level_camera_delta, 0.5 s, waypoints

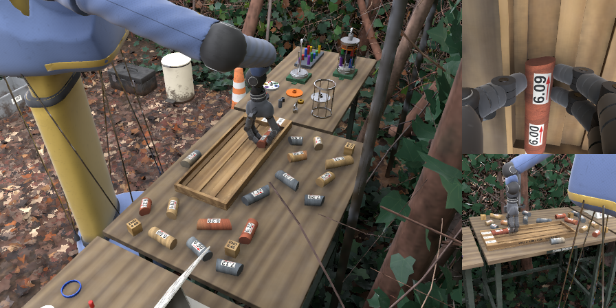R 96 911 1283, 11 99 -6, -86 13 49, 28, tips 0 -25 176, 15 25 178, -15 25 178. Base. Camera 953, -2 61 79, 100 4 0

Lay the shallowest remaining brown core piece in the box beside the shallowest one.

R499498501500500500504t500497500i500502500m500502500 B500500500
